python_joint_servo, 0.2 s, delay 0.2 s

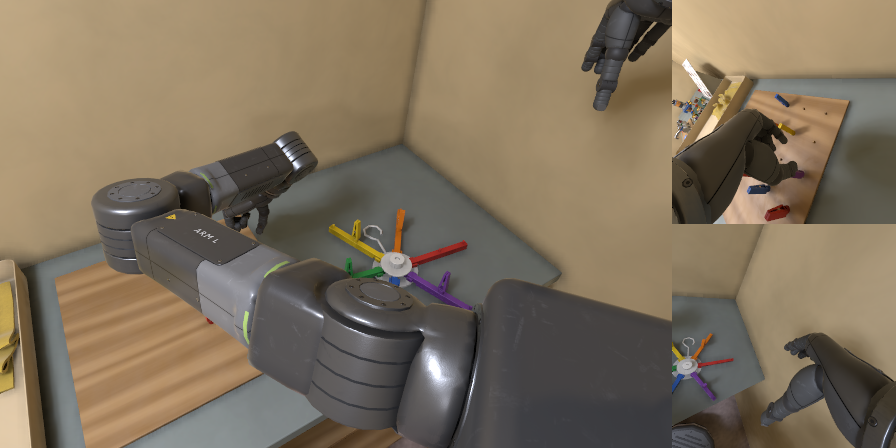R joints 126 9 -82 84 -92 97 -105, 435 45 505, -1 0 -100, 100 0 -1, 96, tips 15 -12 123, 21 106 124, 4 106 125, -13 107 122, -28 104 102. L joints 60 75 -74 93 51 -99 123, 377 565 106, -2 -1 -100, 24 -97 1, 18, tips 15 -23 125, 15 -70 126, 6 -43 74, -10 -40 66, -21 -39 59. Torso joints 388. Base. Camera -176 200 741, 69 21 -69, 33 -94 4
right.servo_j([2.196, 0.162, -1.438, 1.467, -1.601, 1.700, -1.840])
right.gripper.move(0.096)
right.move_thumb(0.015, -0.012, 0.123)
right.move_index(0.021, 0.106, 0.124)
right.move_middle(0.004, 0.106, 0.125)
right.move_ring(-0.013, 0.107, 0.122)
right.move_little(-0.028, 0.104, 0.102)
left.servo_j([1.045, 1.301, -1.284, 1.626, 0.897, -1.730, 2.145])
left.gripper.move(0.018)
left.move_thumb(0.015, -0.023, 0.125)
left.move_index(0.015, -0.070, 0.126)
left.move_middle(0.006, -0.043, 0.074)
left.move_ring(-0.010, -0.040, 0.066)
left.move_little(-0.021, -0.039, 0.059)
torso.move(0.388)
base.move(0.000, 0.000, 0.000)

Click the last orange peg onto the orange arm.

right.servo_j([2.195, 0.164, -1.438, 1.468, -1.601, 1.700, -1.841])
left.servo_j([0.978, 1.388, -1.231, 1.342, 1.057, -1.762, 2.327])
left.move_ring(-0.010, -0.041, 0.066)
left.move_little(-0.021, -0.039, 0.060)
